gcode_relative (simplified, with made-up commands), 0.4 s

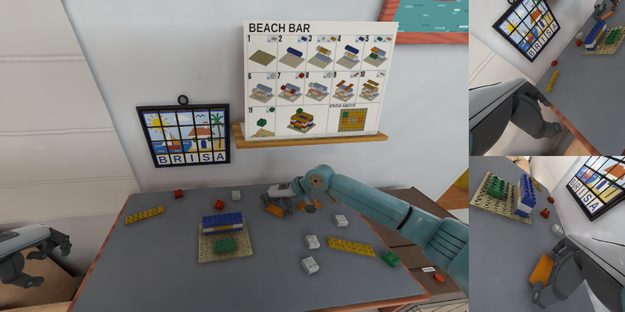R 528 -287 23, 0 0 -100, 73 68 0, 35, tips 15 11 113, 15 80 112, 6 44 69. L 439 301 153, 0 0 -100, -91 42 0, 26, tips 15 -18 124, 15 -75 125, 6 -44 74. Base. Head -16 34. Camera 167 -25 547, 80 -23 -56, -28 -96 0

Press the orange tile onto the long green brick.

T1 G91 G1 X-6.4 Y16.1 Z20.4 A0.0 B0.0 C3.0 S20.4
T1 M100 (middle) 0.0 0.0 -1.5
T2 G91 G1 X0.0 Y0.0 Z0.0 A0.0 B0.0 C0.0 S25.6
